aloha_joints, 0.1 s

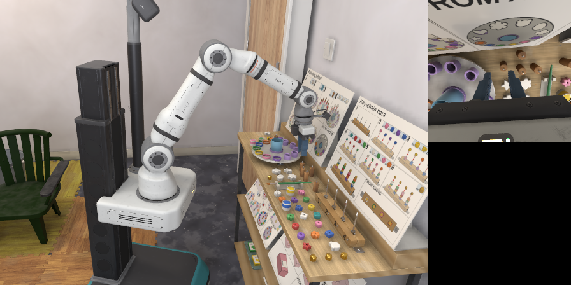R joints -21 24 94 1 55 3, 608 223 87, 9 4 -100, 31 -95 -1, 30. Torso joints 290. Base. Camera 473 -1038 655, -16 90 -41, 98 18 2
[-0.369, 0.413, 1.649, 0.012, 0.953, 0.052, 0.27, 0.290, 0.000, 0.000, 0.000]

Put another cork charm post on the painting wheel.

[-0.357, 0.426, 1.658, 0.004, 0.928, 0.044, 0.27, 0.290, 0.000, 0.000, 0.000]
